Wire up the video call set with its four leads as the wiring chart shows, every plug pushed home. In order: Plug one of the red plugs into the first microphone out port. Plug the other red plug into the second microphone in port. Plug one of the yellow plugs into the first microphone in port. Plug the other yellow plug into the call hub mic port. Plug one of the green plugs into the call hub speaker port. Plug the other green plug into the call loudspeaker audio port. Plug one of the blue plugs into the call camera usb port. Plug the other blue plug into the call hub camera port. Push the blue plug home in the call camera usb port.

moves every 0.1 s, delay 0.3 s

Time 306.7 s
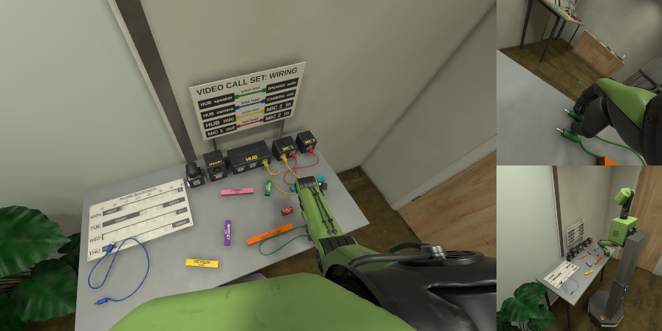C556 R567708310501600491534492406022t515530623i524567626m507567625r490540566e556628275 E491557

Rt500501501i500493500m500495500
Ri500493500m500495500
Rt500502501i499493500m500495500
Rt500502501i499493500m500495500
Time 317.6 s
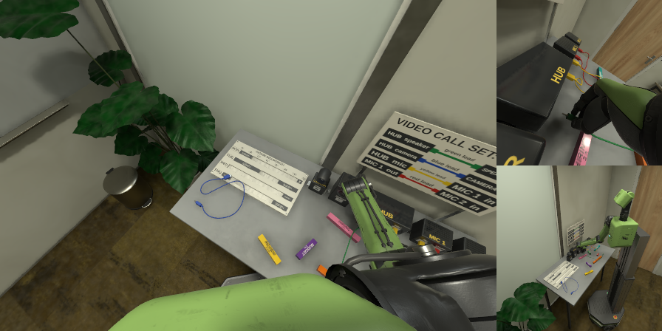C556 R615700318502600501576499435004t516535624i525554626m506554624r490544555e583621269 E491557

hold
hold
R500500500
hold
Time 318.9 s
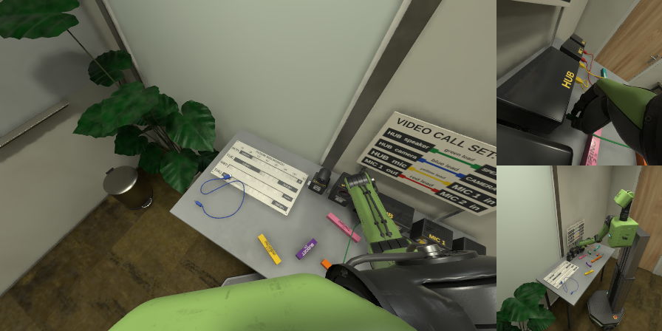C556 R616700322501600502576500436004t516535624i525553626m505555625r490544555e582621271 E491557

R502499502t503520492i497489495m500492495
R501497502t504521492i497489495m500491495
R499497503m500490495
R498499504
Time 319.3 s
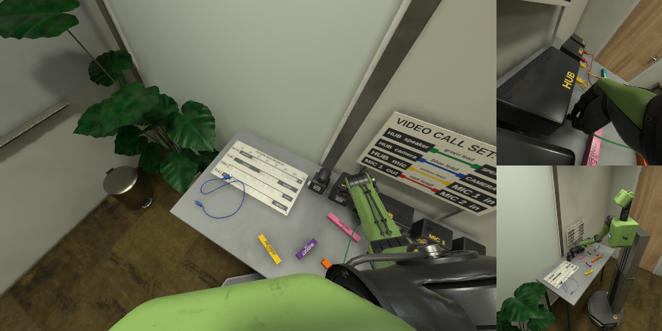C556 R617700322501600501576500436004t515535624i525553626m505555625r490544555e583620272 E491557

R498501505
R500502504501500500500
R501501504
R502499504
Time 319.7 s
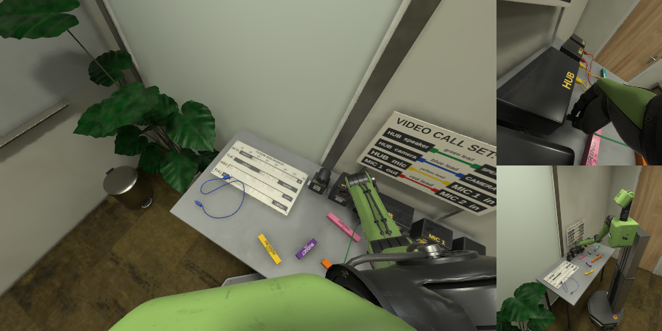C556 R616700322501600501576500435003t515536624i525553626m506555625r490544555e582621273 E491557

hold
Rt506519493m499489494
hold
hold
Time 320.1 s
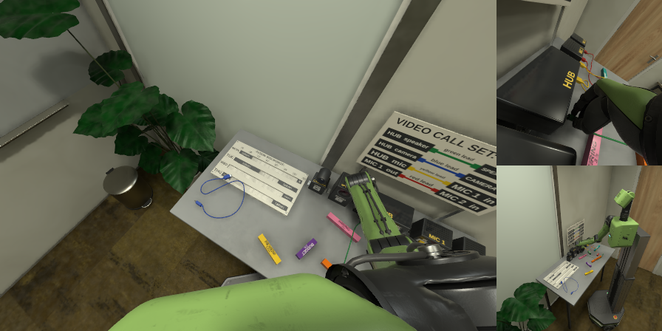C556 R617700323501600502576500435003t514536624i525553625m506555625r490544555e582620273 E491557

R499499500
R497499497
R497499496500500500500
R497499497499500500500t505517494i496491496m500492496
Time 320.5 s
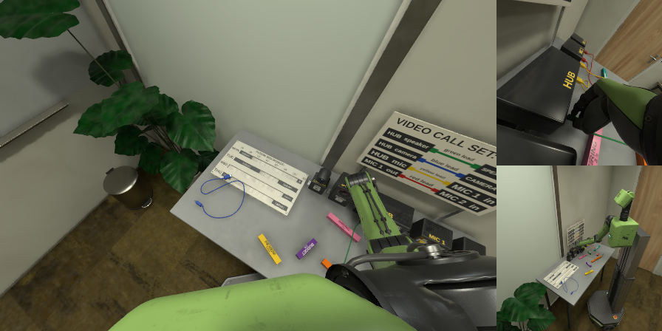C556 R617700322501600502576500436003t515536624i525553625m505555624r490544555e583621272 E491557

R499499500m500493496
R500499502i497490496
R501500503t499511496m500499500
R502500503t500512495i498491497m500499500
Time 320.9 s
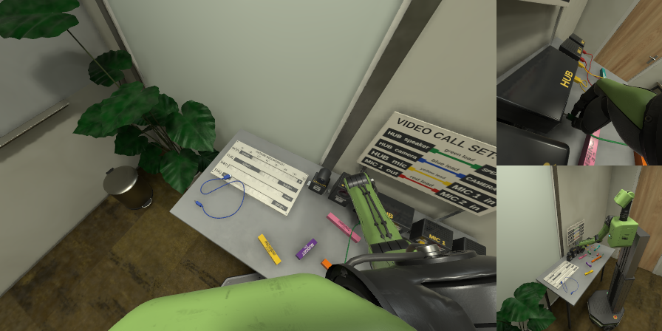C556 R616699321501600501576500436000t518542622i523550624m506549622r490544555e582621271 E491557

R502500502500500500500t498498502i500499500m501502504r500497511
R501500502i500500501
R501501501t499499502
R502501500t499502501i500499500m500501501
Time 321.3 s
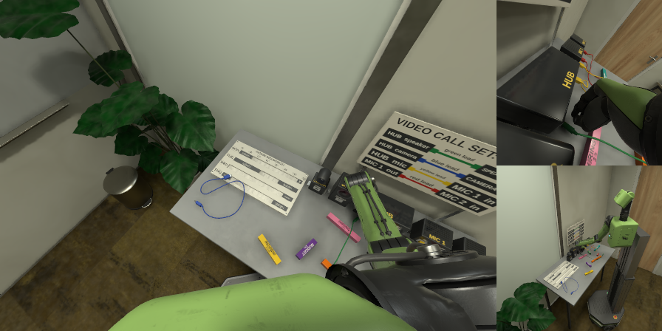C556 R616699322501600501576500436000t516543622i524551625m506549622r490544556e582621272 E491557

R501499500t500508497i498494497m499496498r500500499
Rt501516494i498492497m499493497r500500497
Rt501512495i498494497m500494497
R499499500t500505498i499497499m500498499r500500497
